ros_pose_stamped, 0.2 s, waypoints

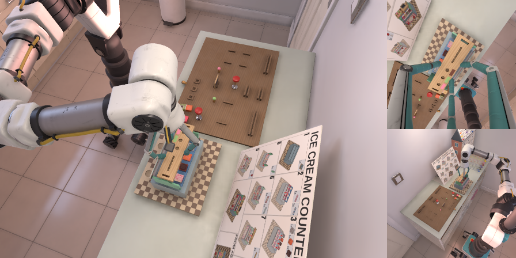R 518 -400 1012, 1 -3 -100, -100 -8 -1, 53, tips 0 -36 199, 27 16 199, -27 16 199. Base. Camera 695 -618 1615, -22 43 -88, 92 39 -4
pose: {position: {x: 0.5177, y: -0.4003, z: 1.0119}, orientation: {x: 0.734, y: -0.679, z: 0.014, w: 0.005}}
gripper: {position: 0.0531}
thumb: {thumb_x: 0.0000, thumb_y: -0.0363, thumb_z: 0.1995}
index: {index_x: 0.0269, index_y: 0.0162, index_z: 0.1993}
middle: {middle_x: -0.0267, middle_y: 0.0160, middle_z: 0.1991}
base: {forward: 0.0000, left: 0.0000, turn_left: 0.000}

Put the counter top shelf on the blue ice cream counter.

pose: {position: {x: 0.5168, y: -0.4006, z: 1.0085}, orientation: {x: 0.734, y: -0.679, z: 0.014, w: 0.005}}
gripper: {position: 0.0378}
thumb: {thumb_x: 0.0000, thumb_y: -0.0268, thumb_z: 0.1982}
index: {index_x: 0.0266, index_y: 0.0098, index_z: 0.1988}
middle: {middle_x: -0.0264, middle_y: 0.0096, middle_z: 0.1986}
base: {forward: 0.0001, left: 0.0005, turn_left: 0.000}
